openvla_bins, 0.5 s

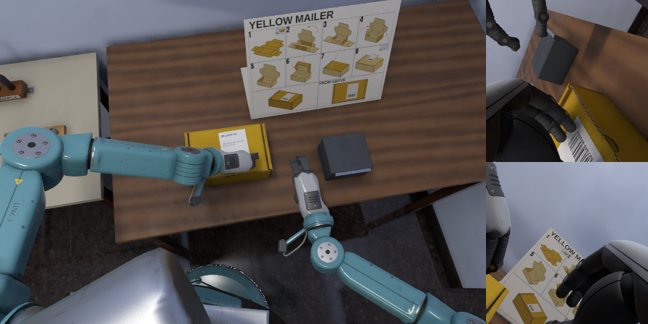R 130 25 846, -11 -40 91, -10 -91 -41, 28, tips 15 26 124, 21 69 126, 4 68 125. L -17 1 918, -3 -4 100, -99 13 -3, 39, tips 15 -20 124, 21 -74 125, 4 -73 125. Base. Camera 1736, 1 -34 -94

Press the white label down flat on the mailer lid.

184 134 116 128 128 128 185 128 116 128 128 140 128 128 140 129 90 128 85 128 128 128 188 128 135 128 128 120 128 128 119 128 128 128 128
